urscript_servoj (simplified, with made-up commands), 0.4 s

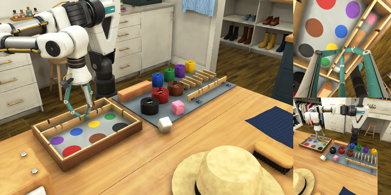R joints 110 102 -103 114 -92 95 28, 331 -482 34, 0 -1 -100, -96 27 0, 9, tips 0 -7 199, 12 7 199, -11 7 199. Torso joints 331. Base. Camera 937 -999 543, -47 73 -49, 84 54 -1
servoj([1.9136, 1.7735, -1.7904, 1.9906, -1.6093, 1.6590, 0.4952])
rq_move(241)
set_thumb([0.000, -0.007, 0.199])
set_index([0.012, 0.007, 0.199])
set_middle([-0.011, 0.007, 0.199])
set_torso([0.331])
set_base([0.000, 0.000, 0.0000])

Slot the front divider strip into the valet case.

servoj([1.9110, 1.7758, -1.7930, 1.9894, -1.6113, 1.6547, 0.4923])
rq_move(240)
set_thumb([0.000, 0.009, 0.193])
set_index([0.012, 0.007, 0.200])
set_middle([-0.011, 0.007, 0.200])
